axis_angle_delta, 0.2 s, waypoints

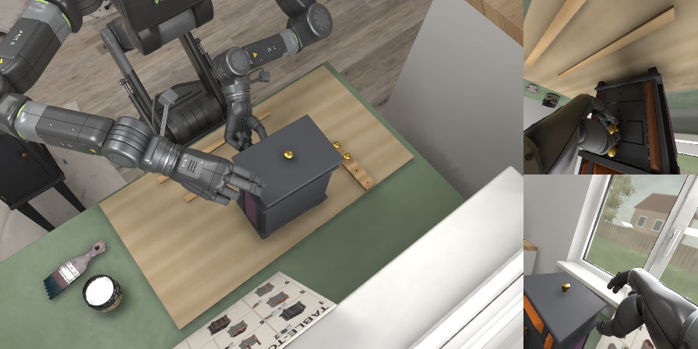R 619 -190 1088, 35 50 -79, 79 29 53, 60, tips 15 9 125, 24 84 125, 7 84 126, -10 40 66, -22 39 59. L 532 -71 936, 100 -2 6, -4 53 84, 11, tips 16 -33 124, 23 -59 125, 6 -59 125, -10 -41 57, -22 -41 52. Base. Camera 926 -383 1887, -34 26 -90, 59 80 1

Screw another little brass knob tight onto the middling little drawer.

right position: 0.0 0.0 0.0; rotation: -0.86 0.45 0.26 0.1; gripper: 6.0; thumb: 0.0 0.0 0.0; index: 0.0 0.0 0.0; middle: 0.0 0.0 0.0; ring: 0.0 0.0 0.0; little: 0.0 0.0 0.0
left position: 0.0 -0.1 0.0; rotation: 1.00 -0.05 0.00 27.1; gripper: 0.0; thumb: 0.0 -1.6 -0.5; index: -0.1 0.8 -0.3; middle: 0.0 0.6 -0.3; ring: -0.1 -0.1 -0.1; little: 0.0 -0.1 -0.2
base: 0.0 0.0 0.0
